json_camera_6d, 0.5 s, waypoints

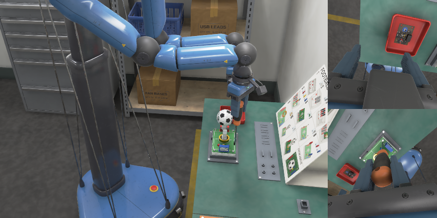R 263 5 1331, 3 80 60, -70 44 -56, 33. L 295 -95 1667, 3 80 60, -15 59 -79, 84. Base. Camera 1045, -3 -80 -60
{"right": {"position": [0.263, 0.005, 1.331], "rotation": [0.717, 0.401, -0.570, -0.697, 0.445, -0.563], "gripper": 0.033}, "left": {"position": [0.295, -0.095, 1.667], "rotation": [0.989, 0.061, -0.137, -0.147, 0.594, -0.791], "gripper": 0.084}, "base": [0.000, 0.000, 0.000]}

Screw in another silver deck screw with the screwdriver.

{"right": {"position": [0.264, 0.022, 1.346], "rotation": [0.714, 0.403, -0.572, -0.699, 0.443, -0.561], "gripper": 0.000}, "left": {"position": [0.295, -0.095, 1.667], "rotation": [0.989, 0.063, -0.136, -0.146, 0.595, -0.790], "gripper": 0.084}, "base": [0.000, 0.000, 0.000]}
